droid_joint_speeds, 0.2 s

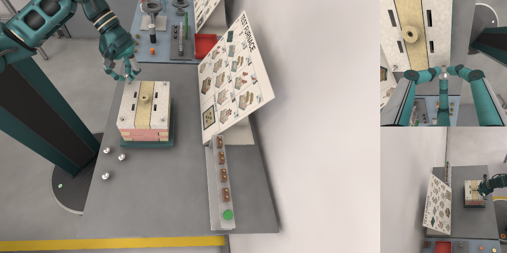R joints -69 -6 121 -35 -93 -126, 243 243 173, 0 0 -100, -100 -9 0, 15, tips 0 -14 152, 14 8 151, -14 8 151. Torso joints 814. Base. Camera 653 -37 605, -26 47 -85, 83 56 5

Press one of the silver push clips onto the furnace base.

[0.00, -0.03, -0.14, 0.00, 0.14, 0.10, 1.00, 0.000, 0.000, 0.000, 0.000, 0.000, 0.000, 0.000, 0.000, 0.000, 0.000, 0.000, 0.000, 0.00]
